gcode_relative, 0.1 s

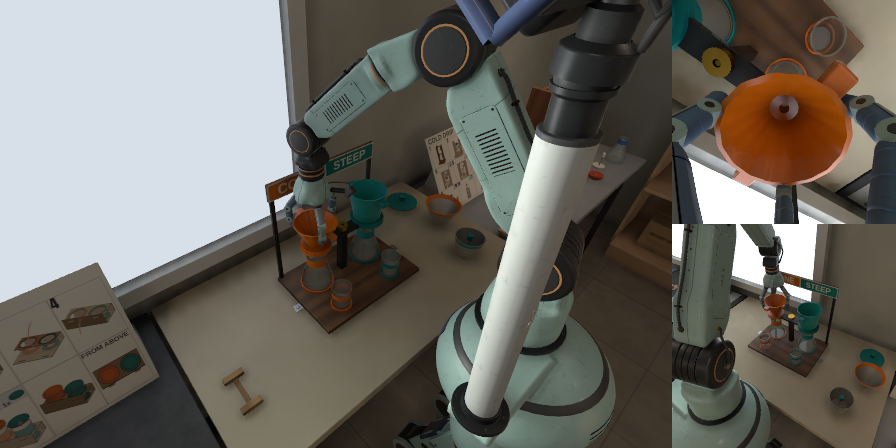R 458 135 223, 0 -2 -100, -14 99 -2, 100, tips 0 -63 147, 49 28 147, -48 28 147. Base. Camera -140 573 841, 59 -50 -64, -65 -76 0

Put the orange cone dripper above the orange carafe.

G91 G1 X0.4 Y0.8 Z-0.3 A0.0 B0.0 C0.0 S86.0
M100 (thumb) 0.0 -6.0 -0.7
M100 (index) 7.8 3.8 0.7
M100 (middle) -8.1 4.7 1.0
